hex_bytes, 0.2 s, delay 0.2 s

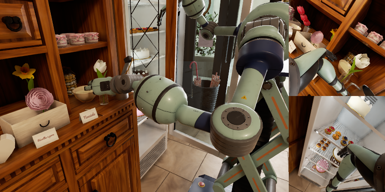R 140 13 1226, 0 100 0, -82 0 57, 96, tips 15 -12 123, 21 106 124, 4 106 125, -13 107 122. L -179 238 710, -16 39 91, 98 -1 18, 96, tips 15 12 123, 23 -103 125, 6 -105 125, -10 -41 67. Camera 1296, -1 38 92, 100 3 0

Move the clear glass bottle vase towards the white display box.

8008008008008008000008008008008008008008008008008008008008417D793380080080046F8017A180280C8608067FF851800800800800
